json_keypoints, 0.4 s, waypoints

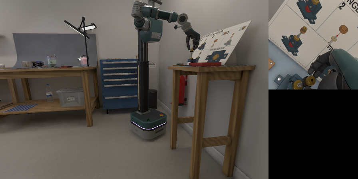R 584 -91 993, 0 0 -100, 37 93 0, 25, tips 15 27 124, 23 67 125, 6 67 126, -10 40 66, -21 39 60. Base. Camera 1120 -1023 884, -79 57 -20, 59 81 -2
{"arm": {"points": [583.8, -90.5, 1112.6, 575.7, -111.7, 992.7, 592.3, -70.1, 992.6], "thumb": [14.9, 27.4, 124.5], "index": [23.2, 67.1, 125.5], "middle": [6.2, 67.3, 125.8], "ring": [-10.1, 40.2, 66.0], "little": [-21.0, 38.7, 59.8]}, "base": [0.0, 0.0, 0.000]}

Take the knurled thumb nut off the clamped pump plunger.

{"arm": {"points": [583.0, -89.3, 1113.3, 570.5, -107.6, 993.2, 596.1, -70.1, 993.4], "thumb": [14.5, 27.1, 124.5], "index": [23.1, 67.4, 125.5], "middle": [6.2, 67.1, 125.8], "ring": [-10.1, 40.3, 65.9], "little": [-20.7, 38.6, 59.9]}}
